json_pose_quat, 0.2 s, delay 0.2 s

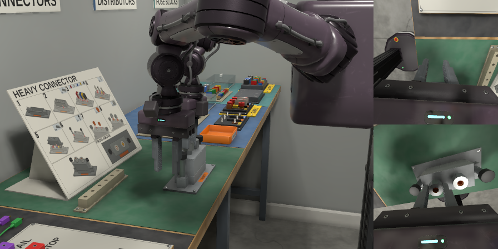R 395 27 109, 2 9 -100, -18 -98 -9, 30. L 372 267 132, 0 0 -100, 100 -8 0, 31. Base. Camera 75 1106 464, 28 -92 -26, -96 -29 0
{"right": {"position": [0.395, 0.027, 0.109], "rotation": [0.045, -0.995, 0.091, -0.004], "gripper": 0.030}, "left": {"position": [0.372, 0.267, 0.132], "rotation": [0.001, -0.736, -0.677, 0.000], "gripper": 0.031}, "base": [0.000, 0.000, 0.000]}

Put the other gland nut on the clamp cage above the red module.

{"right": {"position": [0.395, 0.029, 0.107], "rotation": [-0.002, -0.996, 0.091, 0.001], "gripper": 0.000}}
